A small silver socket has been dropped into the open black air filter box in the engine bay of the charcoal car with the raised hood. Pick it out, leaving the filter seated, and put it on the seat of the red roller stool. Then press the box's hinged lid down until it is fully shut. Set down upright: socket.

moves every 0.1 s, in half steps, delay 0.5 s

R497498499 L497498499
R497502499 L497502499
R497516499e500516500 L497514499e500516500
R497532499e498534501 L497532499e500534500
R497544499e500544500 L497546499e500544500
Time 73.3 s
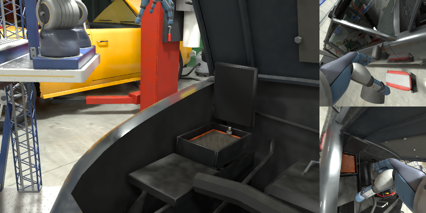C517 R495511507500600500600500505080t513490603i518589604m503590605r489590602e415418541 L500505648500600500400500495081t513510603i518411604m503411605r489410602e411418619

R498552501e505544497 L497552499e506544501
R498548501e503542498 L498548501e504542502
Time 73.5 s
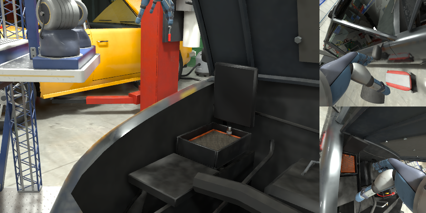C517 R495511507500600500600500505080t513490603i518589604m503590605r489590602e415418541 L500505648500600500400500495081t513510603i518411604m503411605r489410602e411418619

R497542499e500542500 L498542501e501542502
R497538499e498542501 L497538502e500542500
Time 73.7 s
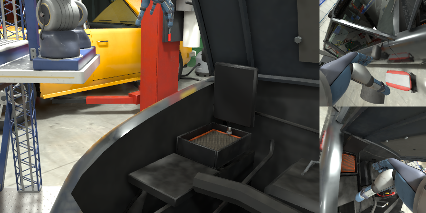C517 R495513507500600500600500505080t513490603i518589604m503590605r489590602e415419541 L500508648500600500400500495081t513510603i518411604m503411605r489410602e411419619

R497540499e498542501 L497538499e499542498
R497540499e498542501 L497538499e499542498
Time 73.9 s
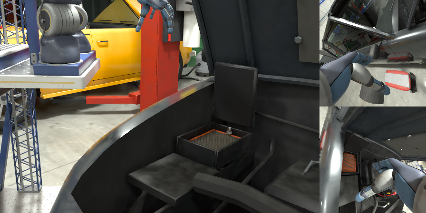C517 R495520507500600500600500505080t513490603i518589604m503590605r489590602e416427541 L500515648500600500400500495081t513510603i518411604m503411605r489410602e411426619

R497536499e497542502 L497538499e497542499
R498526501e492542506 L497528499e493542497
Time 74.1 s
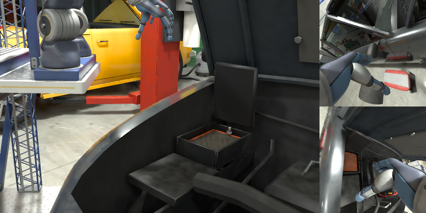C517 R495525507500600500600500505080t513490603i518589604m503590605r489590602e416431541 L500520648500600500400500495081t513510603i518411604m503411605r489410602e412431620

R498512501e493526504 Le493526497
hold
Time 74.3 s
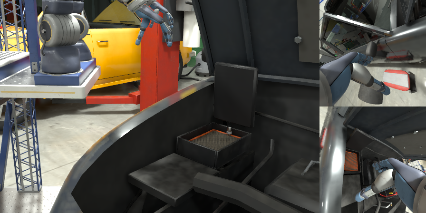C517 R495529507500600500600500505080t513490603i518589604m503590605r489590602e416433541 L500523648500600500400500495081t513510603i518411604m503411605r489410602e412433620

R497498499 L497498499
hold
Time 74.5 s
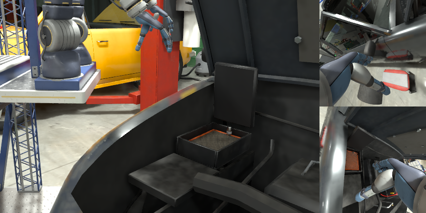C517 R495534507500600500600500505080t513490603i518589604m503590605r489590602e416440541 L500528648500600500400500495081t513510603i518411604m503411605r489410602e412440619

hold
hold
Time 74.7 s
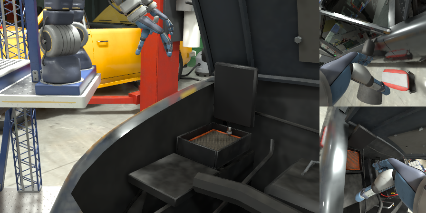C517 R495536507500600500600500505080t513490603i518589604m503590605r489590602e415444542 L500530648500600500400500495081t513510603i518411604m503411605r489410602e410444619

Lr500501500
Li501500500r500515501
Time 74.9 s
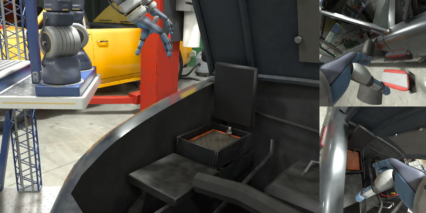C517 R495536507500600500600500505080t513490603i518589604m503590605r489590602e415443541 L500530648500600500400500495081t513510603i518411604m503411605r489410602e410443619

Li502500500m501500500r500540492
Lm502500500r502552467
Lr502537454
hold
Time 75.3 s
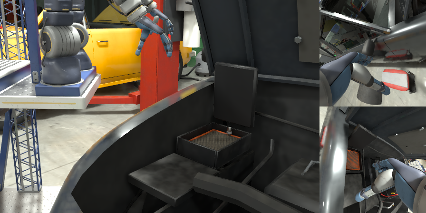C517 R495536507500600500600500505080t513490603i518589604m503590605r489590602e415443541 L500530648500600500400500495081t513510603i518411604m503411605r489410602e411443619

hold
Lr500500495
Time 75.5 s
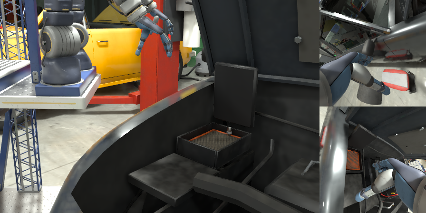C517 R495536507500600500600500505080t513490603i518589604m503590605r489590602e415443541 L500530648500600500400500495081t513510603i518411604m503411605r489414603e411443619

Lt500496501i500505501m500505500
L497500488t500488501i500515501m500512500
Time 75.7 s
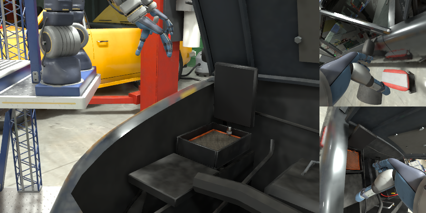C517 R495536507500600500600500505080t513490603i518589604m503590605r489590602e415443541 L500530648500600500400500495081t513510603i520411604m505411605r490460582e411443619

L496504473500502500500t500488501m500512500
L496506455501506502500t500488500i500511500m500512500
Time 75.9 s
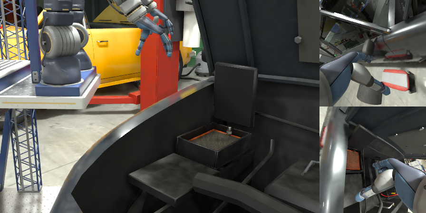C517 R495536507500600500600500505080t513490603i518589604m503590605r489590602e415443541 L500530648500600500400500495081t513510603i520411604m505411605r491466558e411443619

L494508438503510505500t500489500i500511500m500512500
L494510417503514508500t500488500i500511500m500512500
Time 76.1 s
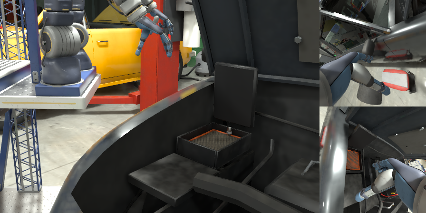C517 R495536507500600500600500505080t513490603i518589604m503590605r489590602e415443541 L500530648500600500400500495081t513510603i520411604m505411605r491466556e411443619

L495510400504520509500t500494500i500502500m500502500
L499512385508528512500t501481497i500507499m500507498r500500498
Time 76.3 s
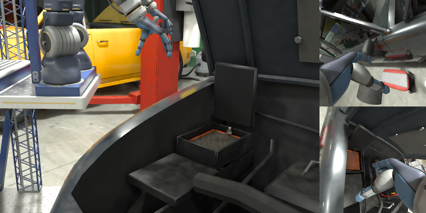C517 R495536507500600500600500505080t513490603i518589604m503590605r489590602e415443541 L500530646500600500400500495070t513503605i520422606m505419605r491466555e410443619

L505512376511532512500t500497500i500502500m500504500r501500500
L512512371514534510500t500494499i500506499m500505499
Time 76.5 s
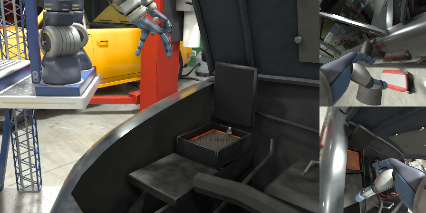C517 R495536507500600500600500505080t513490603i518589604m503590605r489590602e415443541 L500531643499600501400499497060t513498605i520426605m505424605r491466555e409443618

L518512369516532509500t499505501i500499500m500500501r500500501
L526512371515530504500
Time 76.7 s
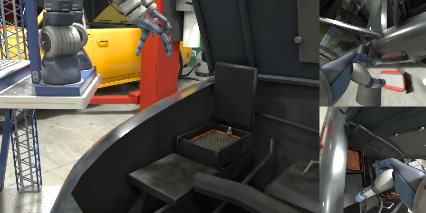C517 R495536507500600500600500505080t513490603i518589604m503590605r489590602e415443541 L499533632496600502400496504042t513489605i520435606m505433605r491466555e408443617

L535514374513526501500
L547518381513522498500
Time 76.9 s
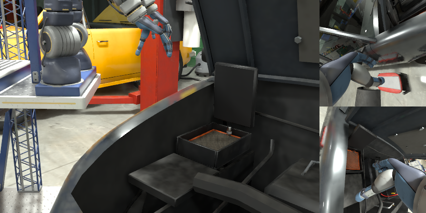C517 R495536507500600500600500505080t513490603i518589604m503590605r489590602e415443541 L499534623493600505401492511038t513485604i520435605m505433605r491466555e409443616

L556522387514518493500
L566528395512512489500
